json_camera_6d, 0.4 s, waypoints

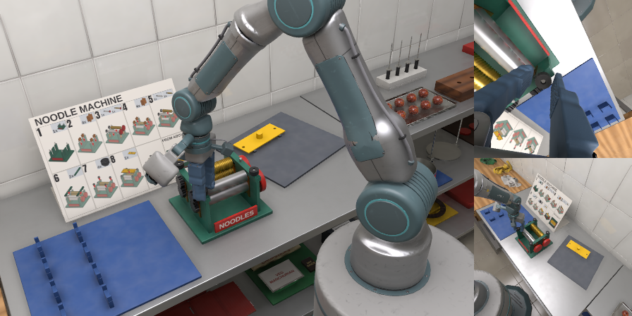R -91 90 1250, 2 86 51, -37 48 -80, 34. Base. Camera 928, -5 -82 -57
{"arm": {"position": [-0.091, 0.090, 1.250], "rotation": [0.928, 0.175, -0.330, -0.373, 0.475, -0.797], "gripper": 0.034}, "base": [0.000, 0.000, 0.000]}

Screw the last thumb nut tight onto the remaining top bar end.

{"arm": {"position": [-0.077, 0.088, 1.251], "rotation": [0.864, -0.322, 0.387, 0.495, 0.402, -0.771], "gripper": 0.034}, "base": [0.000, 0.000, 0.000]}
